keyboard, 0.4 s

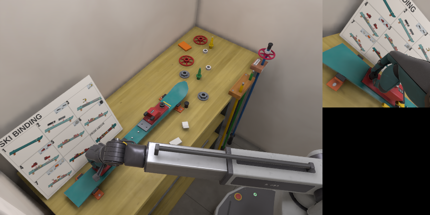R -246 942 442, 0 100 0, -82 0 58, 12, tips 6 33 120, 25 58 122, 10 62 123, -8 29 72, -16 30 63. Base. Camera 1019, 0 79 61, 100 0 0

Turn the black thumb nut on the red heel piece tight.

> d1 w1 e21 x12 thumb 4 3 -4 index -1 -3 -2 middle 0 -1 -2 ring 0 -1 -4 little 0 1 -3
